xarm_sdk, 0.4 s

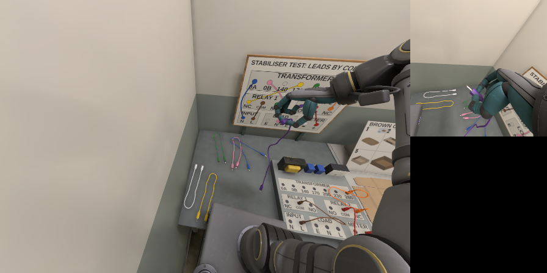R 317 48 511, -25 21 -95, 64 77 0, 2, tips 16 28 90, 16 47 92, 5 38 53. Base. Camera 13 179 765, 62 17 -77, 26 -97 0
arm.set_servo_cartesian([316.8, 47.8, 511.0, 180.0, -19.1, 140.4])
arm.set_gripper_position(19)
arm.move_thumb(15.8, 28.1, 90.4)
arm.move_index(16.1, 47.2, 91.9)
arm.move_middle(5.5, 37.9, 52.8)
base.move(0.0, 0.0, 0.0)

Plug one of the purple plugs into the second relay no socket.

arm.set_servo_cartesian([312.4, 48.2, 528.5, 180.1, -19.7, 139.3])
arm.set_gripper_position(0)
arm.move_thumb(17.3, 34.6, 87.4)
arm.move_index(16.6, 40.7, 87.9)
base.move(0.1, 0.0, 0.0)
